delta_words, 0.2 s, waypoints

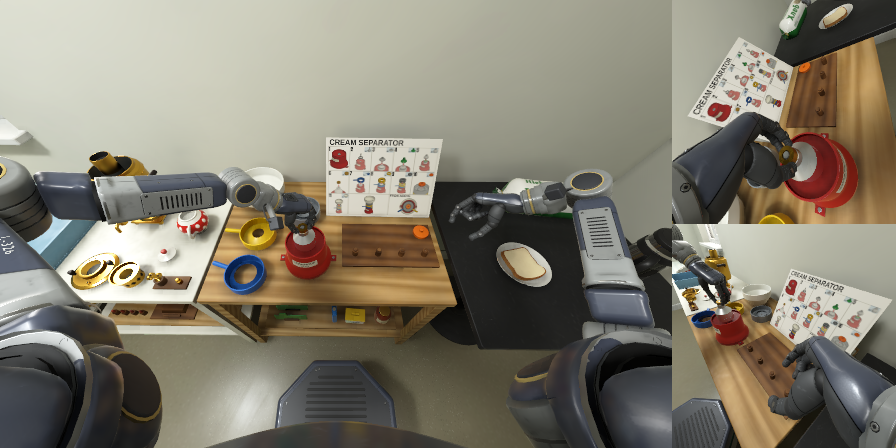R 341 480 362, -49 82 -30, -52 0 85, 32, tips 15 14 124, 15 79 125, 6 44 74, -10 40 66, -21 39 60. L -100 526 398, 0 100 0, -82 0 -57, 22, tips 16 -28 124, 24 -65 125, 6 -65 125, -10 -43 56, -22 -42 51. Base. Head 0 52. Camera 713, 0 79 61, 100 0 0

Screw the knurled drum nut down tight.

R left 1 close 1t500500500m500500500r500500500l500500500 L right 0 cw 15 close 15t500482495i499509498m499509497r500500500l500500500 B500500500 E501500
